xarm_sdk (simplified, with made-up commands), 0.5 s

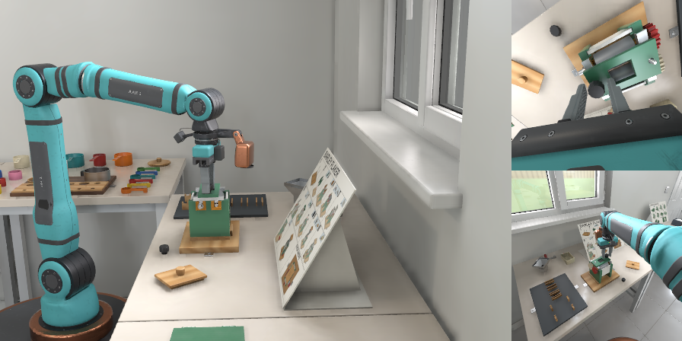R 574 -74 158, 0 -1 -100, -3 100 0, 35. Camera 1094 -1551 586, -25 94 -24, 97 25 -2
arm.set_servo_cartesian([573.7, -73.8, 157.8, -179.7, -0.2, -178.0])
arm.set_gripper_position(269)

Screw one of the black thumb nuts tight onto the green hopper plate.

arm.set_servo_cartesian([573.8, -73.2, 157.9, -179.9, 0.0, -108.5])
